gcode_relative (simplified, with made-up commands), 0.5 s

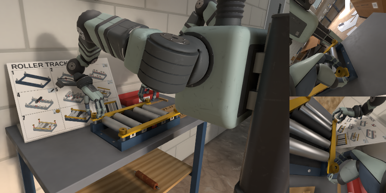R 473 -156 73, -1 0 -100, 54 84 0, 36, tips 13 15 104, 20 64 105, 5 64 105, -9 34 55. L 476 147 74, -1 0 -100, 97 26 -1, 36, tips 13 -15 104, 20 -64 105, 5 -64 105, -8 -34 55. Base. Camera -173 524 375, 67 -68 -29, -71 -71 2

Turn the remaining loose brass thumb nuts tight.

T1 G91 G1 X0.2 Y-0.2 Z-0.2 A0.0 B0.0 C0.0 S36.6
T2 G91 G1 X1.0 Y-2.8 Z1.3 A0.1 B0.1 C-0.9 S25.7
T2 M100 (thumb) -0.7 -7.4 -0.4
T2 M100 (index) 0.0 7.4 -0.5
T2 M100 (middle) 0.0 6.5 0.0
